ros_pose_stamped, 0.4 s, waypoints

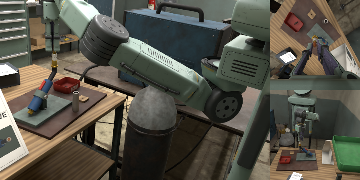R 788 104 251, 0 0 -100, -79 61 0, 15. Camera 126 675 502, 43 -80 -42, -84 -52 12
pose: {position: {x: 0.7881, y: 0.1035, z: 0.2508}, orientation: {x: -0.443, y: 0.896, z: 0.002, w: 0.002}}
gripper: {position: 0.0147}

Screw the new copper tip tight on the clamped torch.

pose: {position: {x: 0.7827, y: 0.1049, z: 0.2506}, orientation: {x: -0.792, y: 0.610, z: -0.001, w: -0.001}}
